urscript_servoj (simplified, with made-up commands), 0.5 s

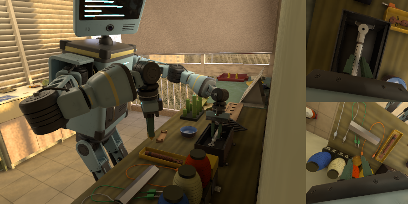R joints 90 70 -66 122 -88 102 -156, 374 -342 289, 0 0 -100, -45 90 0, 26. L joints 91 4 -100 39 -72 67 -73, 594 39 95, -7 -30 -95, -98 22 0, 21. Torso joints 493. Base. Camera 591 -940 609, -30 90 -32, 95 30 -6
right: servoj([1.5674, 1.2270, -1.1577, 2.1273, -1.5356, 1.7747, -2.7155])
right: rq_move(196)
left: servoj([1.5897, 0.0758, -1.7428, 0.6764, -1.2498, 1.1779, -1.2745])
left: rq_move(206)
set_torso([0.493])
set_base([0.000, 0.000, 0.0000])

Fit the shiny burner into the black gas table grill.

right: rq_move(255)
left: servoj([1.5639, 0.0622, -1.7425, 0.6399, -1.2536, 1.1694, -1.3157])
left: rq_move(255)
